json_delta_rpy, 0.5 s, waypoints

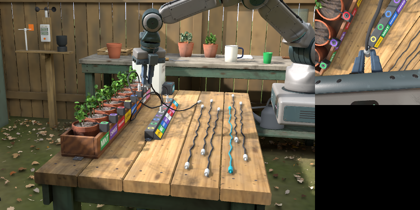R 648 253 227, 13 -18 -97, -80 -60 0, 12. Base. Camera 325 1576 487, 20 -95 -25, -98 -21 1

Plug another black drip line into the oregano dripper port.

{"arm": {"position": {"x": 60.9, "y": -34.3, "z": -7.1}, "rotation": {"roll": -15.9, "pitch": -11.6, "yaw": 13.6}, "grip": 0.00}}
